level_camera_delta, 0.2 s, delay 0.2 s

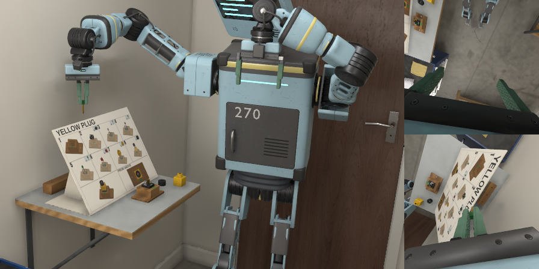R -386 375 1667, 0 100 0, -96 0 -28, 9. L 180 251 1475, 0 100 0, 96 0 -29, 110. Base. Camera 714, 1 27 96, 100 -5 0

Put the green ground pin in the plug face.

R605527487499465498491 L500500500 B500500500
